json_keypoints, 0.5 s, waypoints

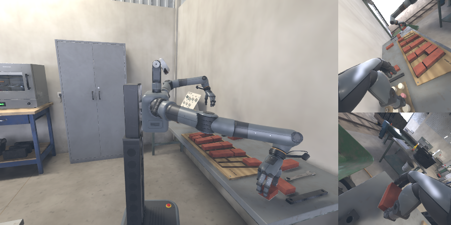R 546 -545 59, -1 0 -100, -86 -51 1, 69, tips 17 6 124, 28 91 125, 6 91 125, -13 40 63. L 520 397 253, 0 0 -100, -42 91 0, 67, tips 17 -5 124, 27 -89 125, 6 -88 125, -13 -40 67. Base. Camera 98 -1181 530, 3 97 -22, 100 -3 1
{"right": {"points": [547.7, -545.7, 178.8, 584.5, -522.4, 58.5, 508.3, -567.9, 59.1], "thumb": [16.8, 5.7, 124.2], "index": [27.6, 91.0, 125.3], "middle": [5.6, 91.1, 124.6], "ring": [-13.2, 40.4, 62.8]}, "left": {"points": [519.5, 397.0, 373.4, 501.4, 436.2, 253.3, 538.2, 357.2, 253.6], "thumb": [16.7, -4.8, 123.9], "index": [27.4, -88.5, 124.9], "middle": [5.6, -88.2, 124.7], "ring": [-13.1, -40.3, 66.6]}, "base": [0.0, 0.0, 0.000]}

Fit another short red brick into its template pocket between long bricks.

{"right": {"points": [516.4, -433.5, 215.7, 548.0, -416.2, 95.4, 482.2, -450.6, 96.1], "thumb": [17.8, 25.4, 123.2], "index": [26.6, 80.6, 125.3], "middle": [5.6, 79.5, 123.7], "ring": [-13.2, 40.9, 58.4]}, "left": {"points": [518.9, 397.9, 373.4, 500.8, 437.0, 253.2, 537.6, 357.9, 253.6], "thumb": [16.7, -4.6, 123.9], "index": [27.0, -88.8, 124.9], "middle": [5.6, -88.4, 124.8], "ring": [-13.1, -40.3, 66.7]}}
